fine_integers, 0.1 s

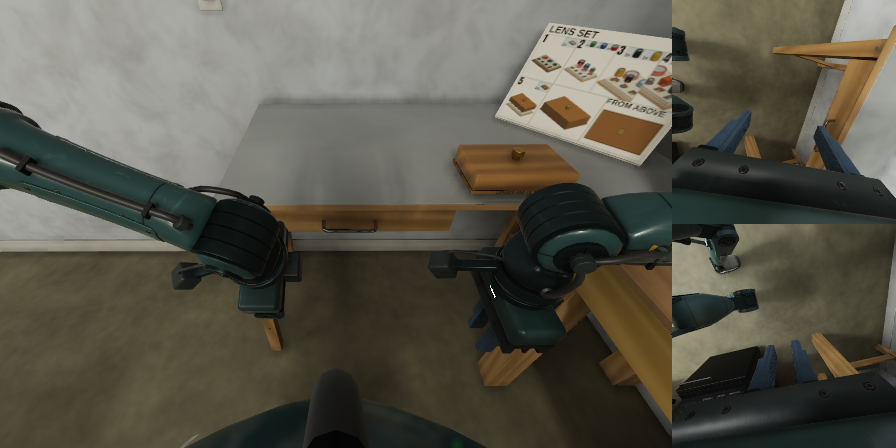R 305 -200 900, 5 -1 -100, 100 0 5, 22. L 390 90 901, 43 0 -90, 90 0 43, 88. Base. Head 0 43. Camera 112 0 1284, 73 0 -68, 0 -100 0
30526,-19990,89972,21891,21974,395,2207,39041,8998,90115,19746,19754,4519,8804,0,0,0,3,7508

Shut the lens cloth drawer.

30510,-19986,89982,21888,21972,396,6207,39048,8983,90076,19747,19768,4522,8804,3,4,0,3,7503
